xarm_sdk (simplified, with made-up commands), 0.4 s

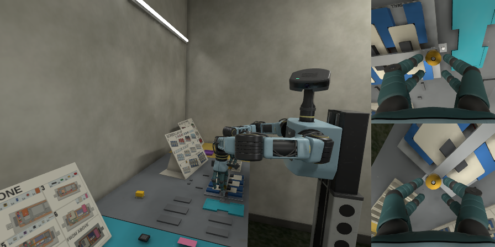R 419 -213 65, -1 0 -100, 71 70 0, 36, tips 18 -26 131, 19 26 132, -19 26 131, -19 -26 131. L 434 88 64, 0 0 -100, 16 99 0, 37, tips 19 26 132, 19 -26 131, -19 -26 131, -19 26 131. Base. Camera 336 1069 521, 28 -95 -15, -96 -28 2
right.set_servo_cartesian([419.1, -213.3, 65.3, -179.8, -0.3, 134.6])
right.set_gripper_position(276)
right.move_thumb(18.2, -26.0, 131.2)
right.move_index(18.6, 26.5, 131.5)
right.move_middle(-18.6, 25.6, 130.8)
right.move_ring(-18.6, -26.0, 131.0)
left.set_servo_cartesian([433.7, 88.5, 64.1, -179.8, -0.1, 170.7])
left.set_gripper_position(278)
left.move_thumb(19.0, 26.3, 131.6)
left.move_index(18.6, -26.5, 131.4)
left.move_middle(-18.6, -25.8, 131.0)
left.move_ring(-18.6, 25.8, 130.9)
base.move(0.0, 0.0, 0.0)

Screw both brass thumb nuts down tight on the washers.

right.set_servo_cartesian([424.7, -194.6, 66.1, -180.1, -0.1, 196.6])
right.set_gripper_position(273)
right.move_thumb(18.2, -25.8, 131.2)
right.move_index(18.6, 26.2, 131.5)
right.move_middle(-18.6, 25.4, 130.8)
right.move_ring(-18.6, -25.7, 131.0)
left.set_servo_cartesian([426.9, 106.8, 64.0, -179.9, -0.1, 232.6])
left.set_gripper_position(276)
left.move_thumb(19.0, 26.1, 131.5)
left.move_index(18.6, -26.6, 131.3)
left.move_middle(-18.6, -25.5, 131.1)
left.move_ring(-18.6, 25.6, 130.9)
base.move(-0.1, -0.1, 0.0)
